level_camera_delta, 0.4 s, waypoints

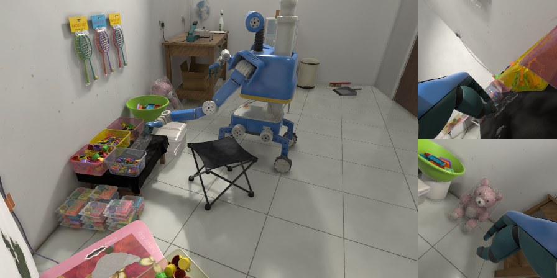R 37 597 2210, 0 100 0, -93 0 38, 9, tips 15 30 124, 15 64 125, 6 44 74. L -416 795 1467, -37 74 -56, 41 67 62, 0, tips 14 -38 125, 17 -52 126, 7 -45 63. Base. Camera 867, 0 48 88, 100 0 0

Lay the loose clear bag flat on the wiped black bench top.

R500500500500500500501t499499500i499500500m500500500 L519535528500500500500t501487495i502512495m500500501 B500500500
